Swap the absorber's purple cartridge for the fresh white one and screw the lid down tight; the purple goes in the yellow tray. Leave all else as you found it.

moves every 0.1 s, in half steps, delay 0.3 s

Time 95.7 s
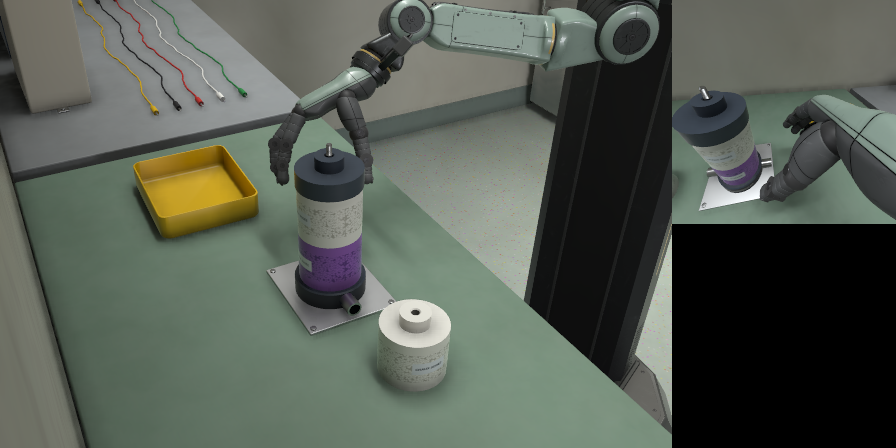C534 R494639490500582443400500500106t519493648i527619650m505618650r484619646e610599535

R506484476476504500500
R506486470478504500500
R507488464480504501500
R505492456484504501500
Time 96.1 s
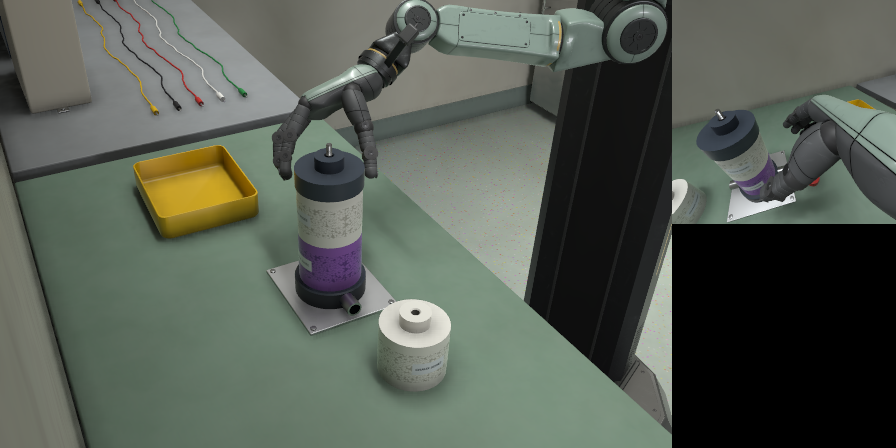C534 R495634486498572430400499503106t519493649i527619650m505618650r484619646e613599535

R501498452488502499500
R499502454492500499500
R497504458
R499506460
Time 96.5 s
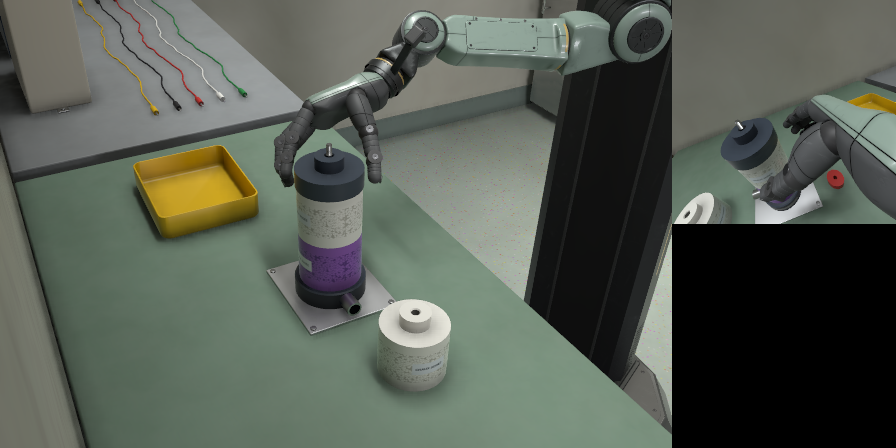C534 R496631476495560420400500506106t519493649i527619650m505618650r484619646e615599536

R499504464
R500504478
R499502492
hold
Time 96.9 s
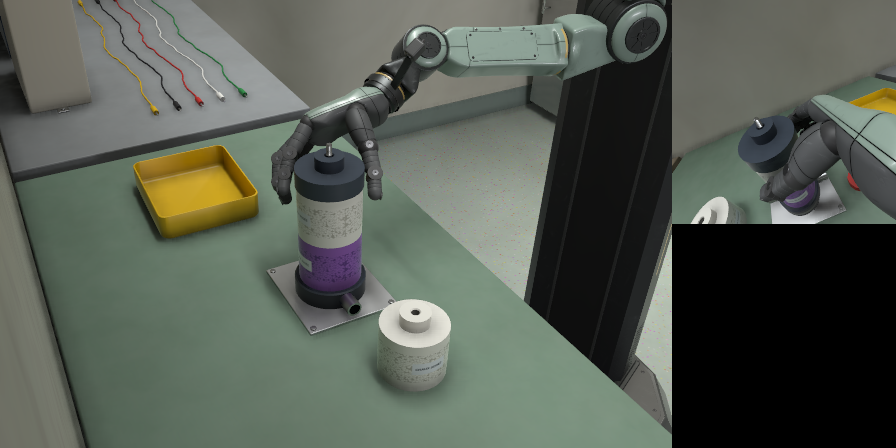C534 R496632466495558419400500506106t519493649i527619650m505618650r484619646e613599536

hold
hold
R502502500498502500500t500504500i500497500m500496500r500498500
R502504500t500506500i500495500m500495500r500496500
Rm500495500
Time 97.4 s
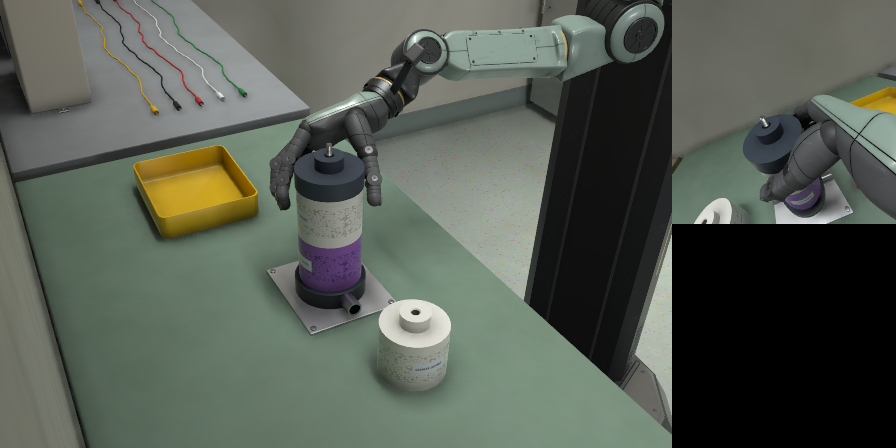C534 R496633465495558419400500506106t519493649i527619650m505618650r484619646e611599536

Rt500505500i500496500m500495500r500496500
Rt500505500i500495500m500495500r500496500
Rt500505500m500495500
Rt500505500i500495500m500495500r500496500
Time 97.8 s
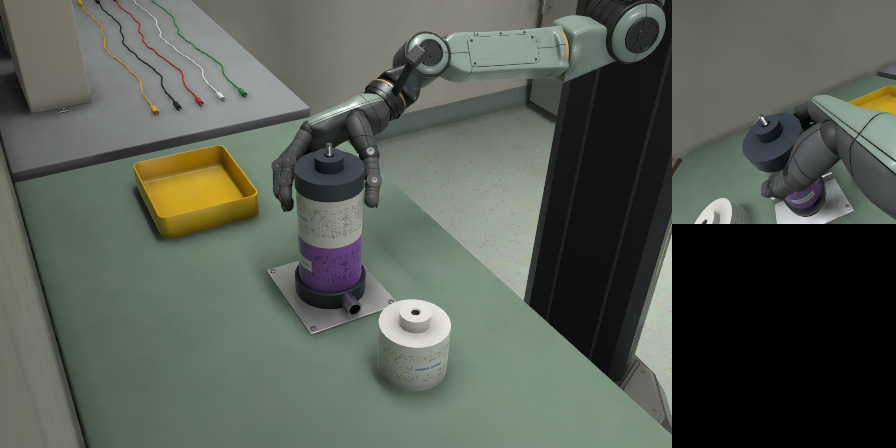C534 R496633465494557418400500507097t519498649i527614650m505614650r484617646e612599536

Rt500505500i500495500m500495500r500496500
Rt500499500i500495500m500495500r500496500
Rt500499500i500495500m500499500r500496500
Ri500495500r500496500
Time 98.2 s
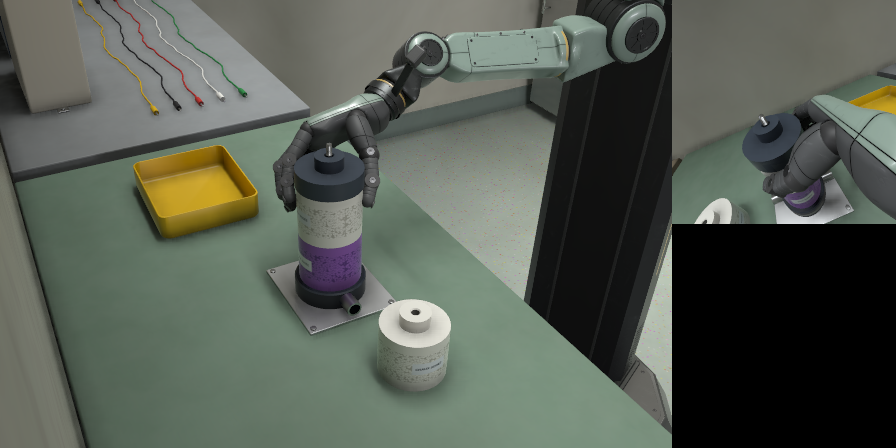C534 R496633465494557418400500507086t519503649i527609650m505608650r484612646e612599536

Rt500502500i500501500r500495500
Rt501513501i500496500m500497500r500493500
Rt501524500i500489500m500494500
Rt502531498i500484499m500491499
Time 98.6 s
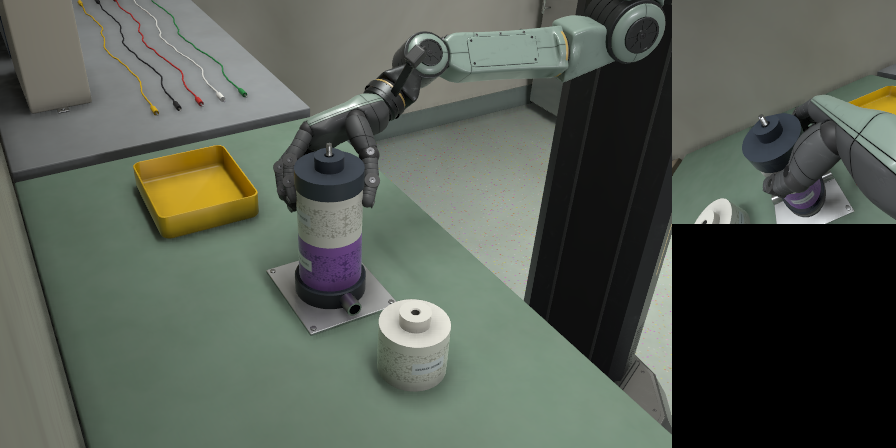C534 R496633465494557418400500507083t519503648i527604650m505606650r484607646e612599536

Ri500484499m500490499r500496499
Ri500483499m500490499
hold
R500498500r500496500
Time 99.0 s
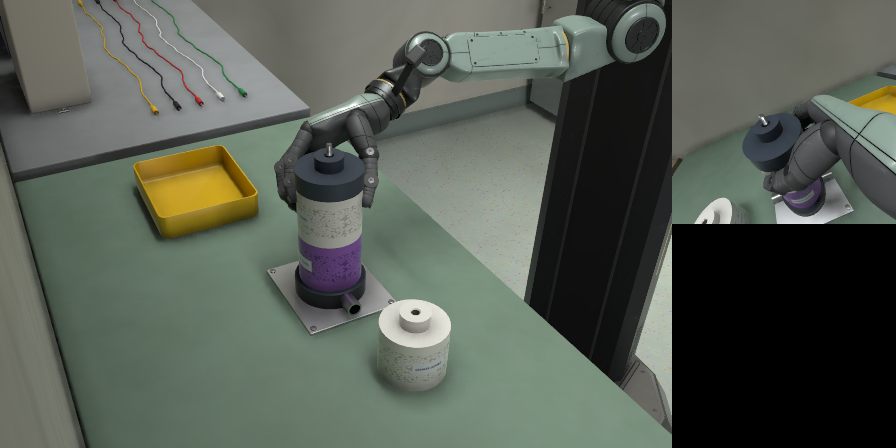C534 R496633465494557418400500507079t519506649i527603650m505606650r484602646e612599536

R500486500t501529497
R500468500
R500440500
R500414502
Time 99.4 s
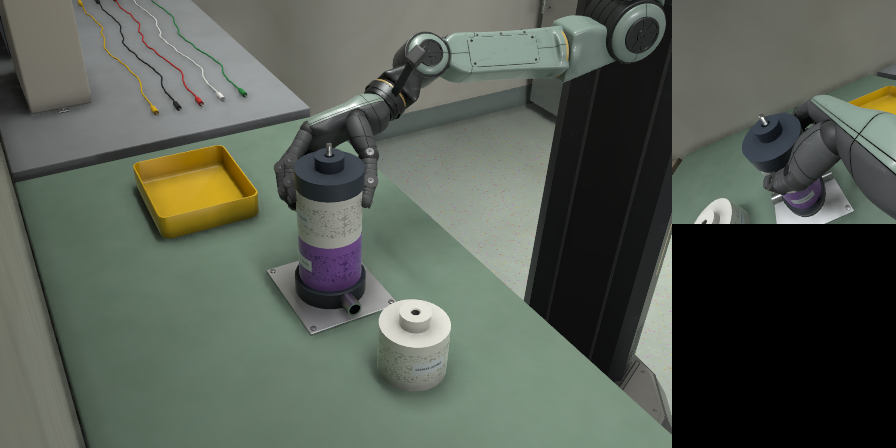C534 R496633465494557418400500507078t520507649i527603650m505605650r484600645e612599536

R500396502
R500390500
R500396500
R498408500
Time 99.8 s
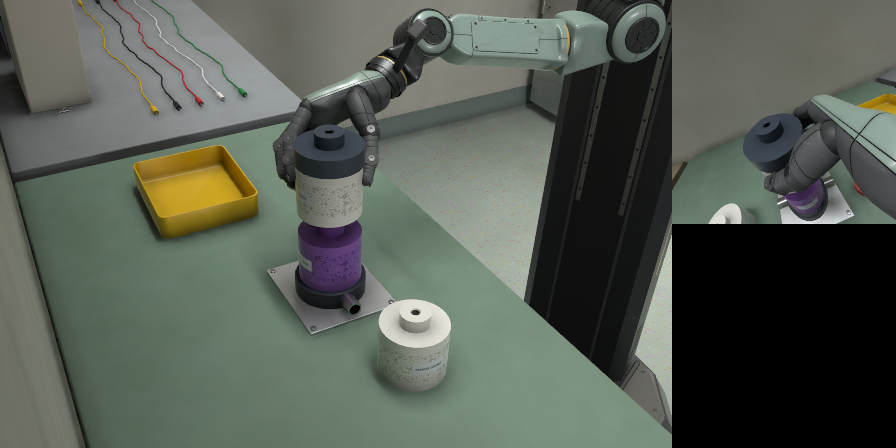C534 R496622464494557418400500507078t519507649i527603650m505605650r484600645e612599536

R490430501
R476454502
R446472502
R417486504
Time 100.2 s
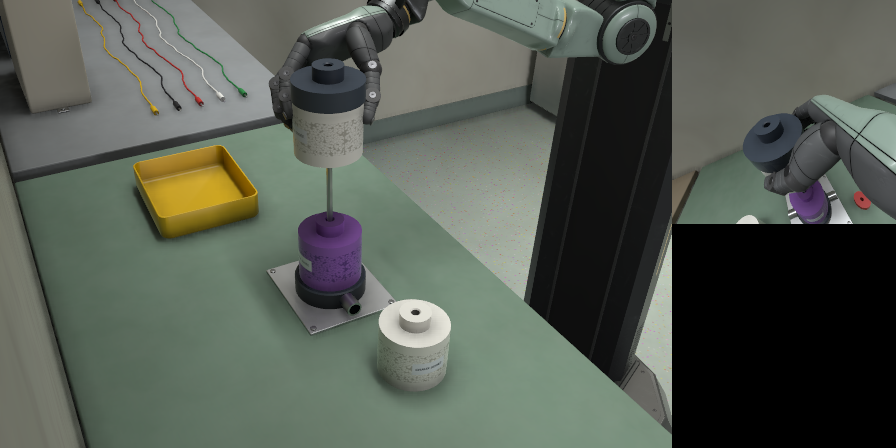C534 R496599465494557418400500507078t519507649i527603650m505605650r484600645e607599535

R401500505
R399512507
R413534506
R429556507
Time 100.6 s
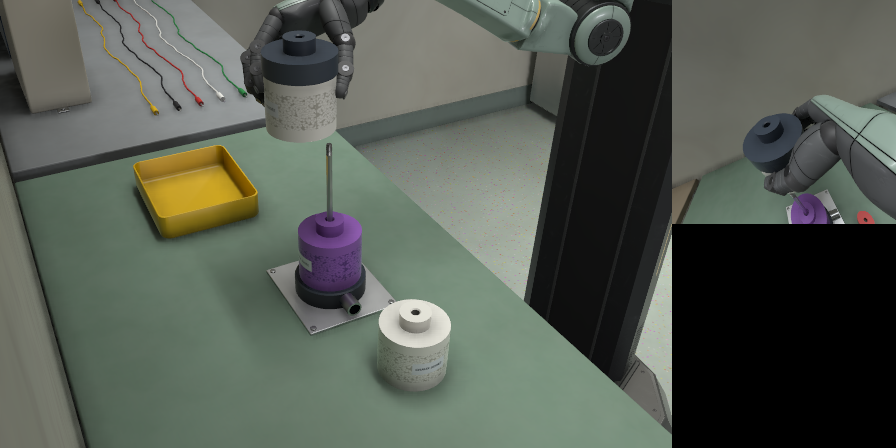C534 R485593465495557418400500507078t519506649i527603650m505605650r484600645e594598531

R450570504
R464578503
R474580502
R480580503
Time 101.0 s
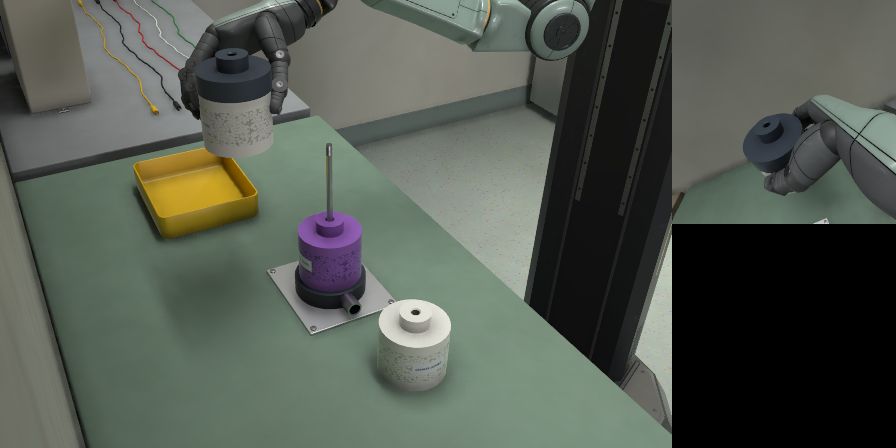C534 R465601466495557418400501506078t519506649i527603650m505605650r484600645e579595529

R486578503
R490576503
R494574502
R496572502
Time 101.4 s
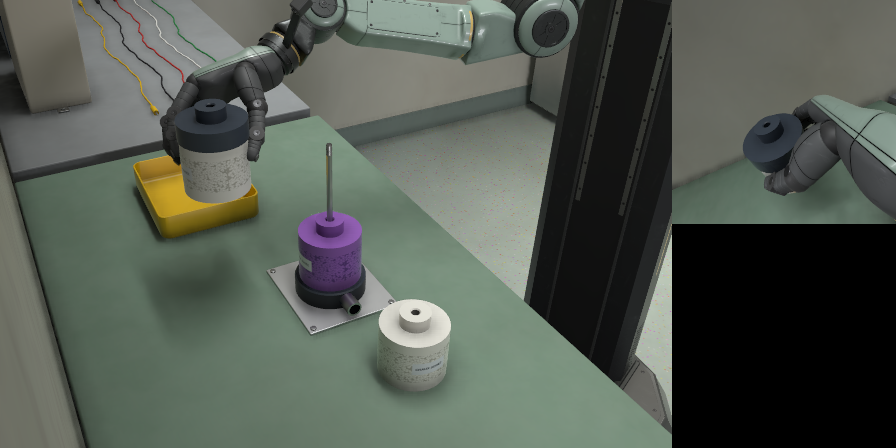C534 R458616466495557418400500506078t519506649i527603650m505605650r484600645e576594529

R498570502
R498568502
R498566502
R500564502
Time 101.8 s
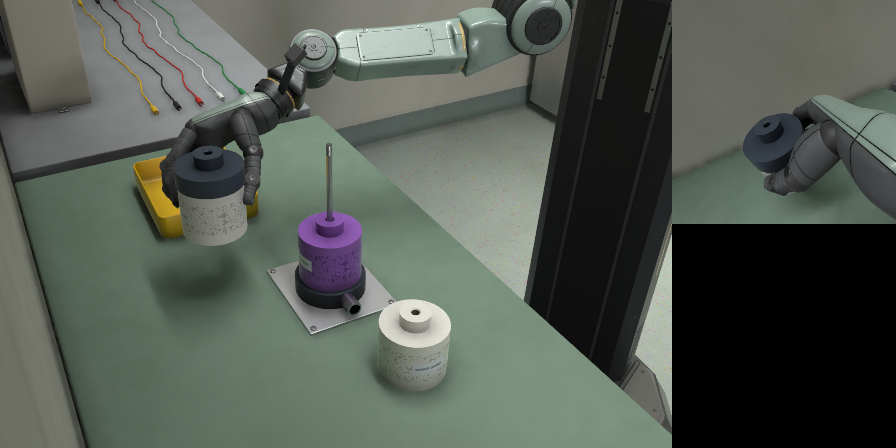C534 R456635466495557418400500506078t519506649i527603650m505605650r484600645e573593529

R500558502
R502552500
R500536500
R500520502502500500500
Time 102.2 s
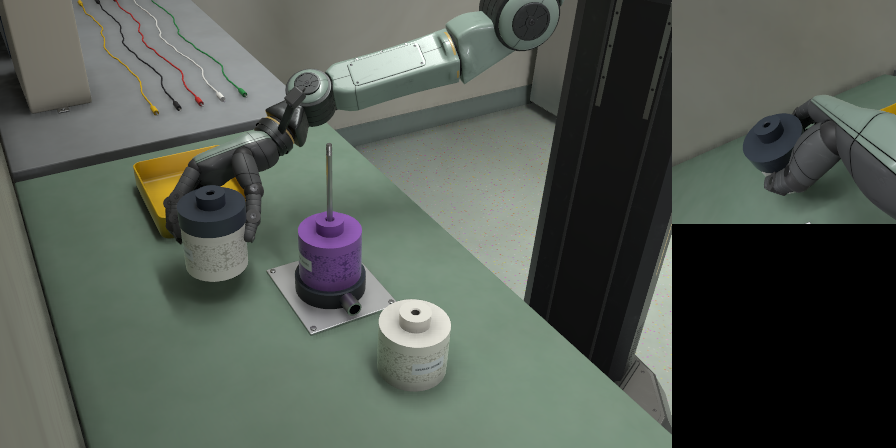C534 R455650467495557418400500507078t519506649i527603650m505605650r484600645e567590528

R500506502
hold
hold
hold
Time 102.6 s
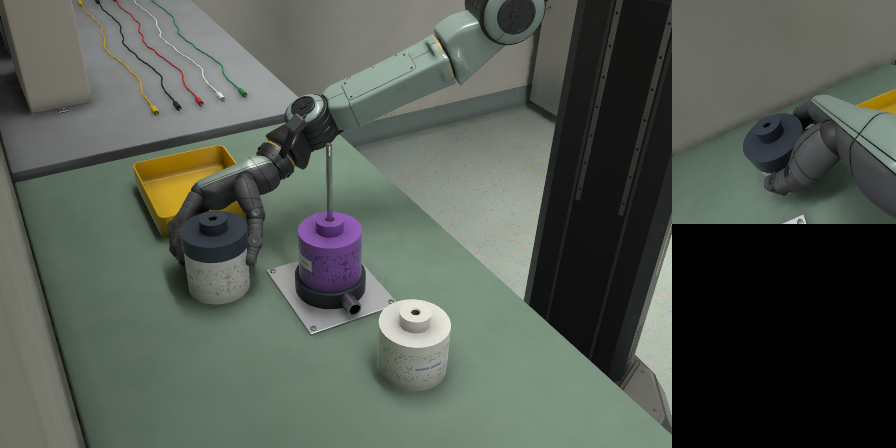C534 R455659466494557418400500507078t519506649i527603650m505605650r484600645e562588527

R500502500t502522499i499487499m501492499r501497500
Rt501507500i500496500m500497500r500499500
R502502500t499500500i500501500m500501500r500501500
Rt499500500
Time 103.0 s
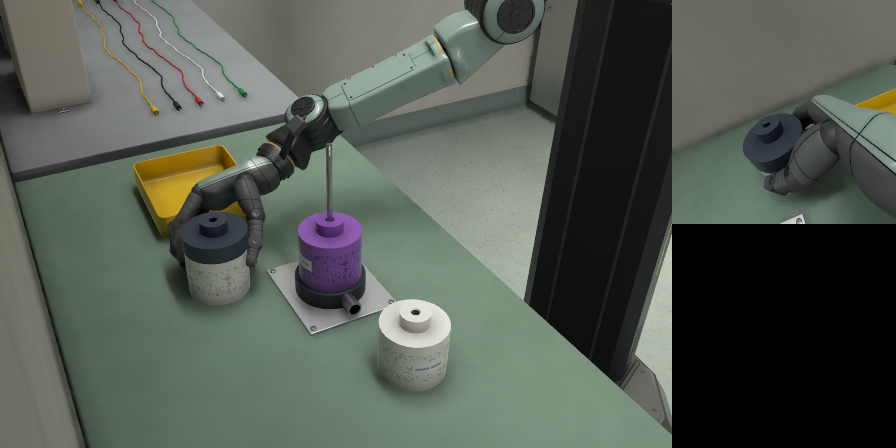C534 R455660467494557418400500507078t519506649i527603650m505605650r484600645e562588527

Rt499500500i500501500m500501500r500502500
R502500504t499500500i500501500m500501500
R501494516t499498500i500503500m500504500r500504500
R504486532t500494500i500509500m500507500r500509500
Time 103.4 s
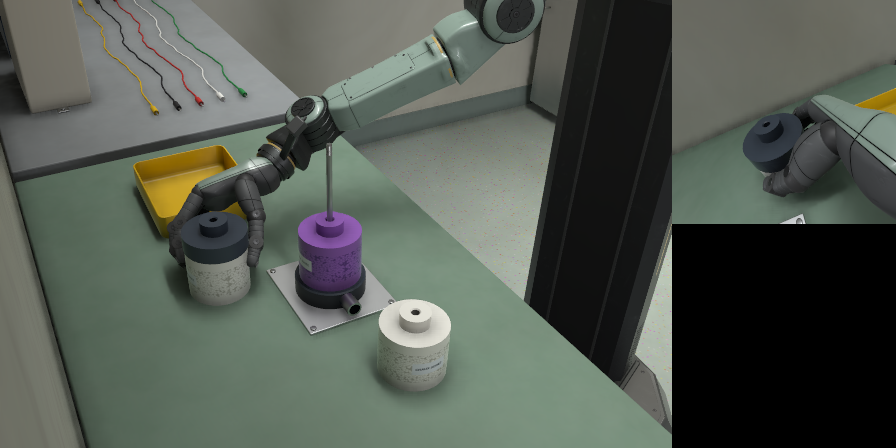C534 R455660466494557418400500507082t519504649i527604650m505606650r484601645e561588527

R514474555t500492500i500511500m500509500r500514500
R525466570t501492500i500510500m500509500r500513500
R545466565
R562470553r500504500
